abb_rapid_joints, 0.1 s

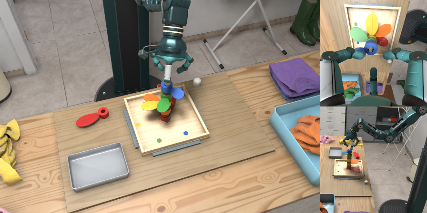R joints -12 36 85 -20 -86 -153, 606 78 257, 0 1 -100, -94 33 0, 48, tips 0 -33 137, 28 16 137, -28 16 137. Torso joints 827. Camera 1278 -95 966, -61 13 -78, 18 98 3
MoveAbsJ [-12.4,35.6,85.2,-19.6,-85.7,-152.7], vmax, fine, tool0;
g_MoveTo 48.3;
Set_thumb [0.0,-32.6,136.8];
Set_index [28.1,16.2,136.6];
Set_middle [-28.0,16.2,137.0];
Set_torso [826.5];

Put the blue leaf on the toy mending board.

MoveAbsJ [-11.4,36.5,82.0,-20.3,-83.9,-151.2], vmax, fine, tool0;
g_MoveTo 48.2;
Set_thumb [0.0,-32.4,136.6];
Set_index [28.4,15.8,136.5];
Set_middle [-28.1,16.2,136.9];
